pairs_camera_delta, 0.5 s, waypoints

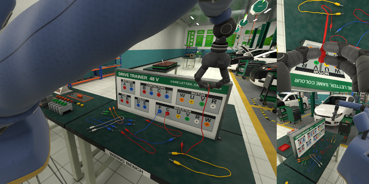R 347 -22 619, 4 87 50, -94 -13 31, 4, tips 0 -15 159, 15 10 160, -15 13 161. Base. Camera 642, 1 -94 -34

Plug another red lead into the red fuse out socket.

position x=-78 y=-172 z=-78 rotation rx=-0.8 ry=+0.9 rz=+0.7 grip=-4 thumb thumb_x=+0 thumb_y=+19 thumb_z=-13 index index_x=+0 index_y=-15 index_z=-9 middle middle_x=+0 middle_y=-17 middle_z=-10 | base forward=+0 left=+0 turn_left=+0.0
